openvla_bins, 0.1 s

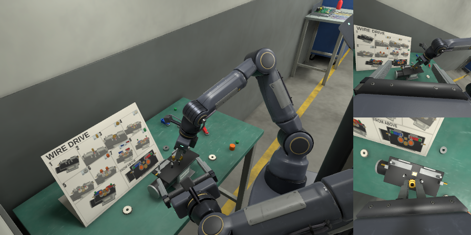R 9 147 1005, -25 73 64, 32 -56 76, 17. L 10 150 680, -33 -36 87, 88 -45 14, 110. Base. Camera 1664, -2 -81 -59

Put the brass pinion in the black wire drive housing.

128 131 129 128 128 128 20 128 128 128 128 128 128 255 128 128 128
